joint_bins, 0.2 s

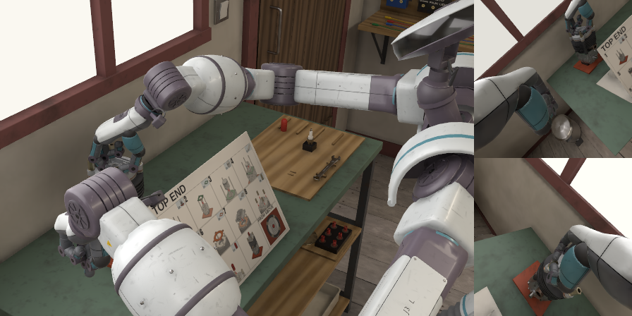R joints 106 18 -69 94 47 -86 54, 809 117 255, 2 1 -100, 97 24 3, 0, tips 25 44 133, 27 72 136, 9 56 78. L joints 69 73 -20 105 87 -77 -8, 678 474 285, 0 0 -100, -87 50 0, 0, tips 29 -55 100, 26 -61 154, 8 -55 93. Torso joints 425. Base. Camera 179 1207 1038, 25 -82 -51, -95 -31 3

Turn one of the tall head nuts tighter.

129 126 127 128 124 121 139 0 128 128 128 128 128 128 128 128 128 128 128 128 128 128 128 128 0 128 128 128 128 128 128 128 128 128 128 128 128 128
